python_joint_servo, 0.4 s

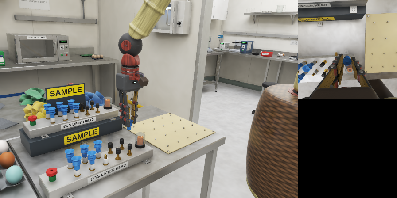R joints -36 32 35 81 -1 33 32, 518 352 975, 0 -1 -100, 7 -100 1, 24. Torso joints 411. Base. Camera -159 793 1319, 75 -59 -31, -60 -80 5
arm.servo_j([-0.627, 0.554, 0.609, 1.410, -0.011, 0.571, 0.565])
arm.gripper.move(0.024)
torso.move(0.411)
base.move(0.000, 0.000, 0.000)

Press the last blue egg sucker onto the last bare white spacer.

arm.servo_j([-0.787, 0.571, 0.589, 1.378, 0.005, 0.605, 0.712])
arm.gripper.move(0.000)
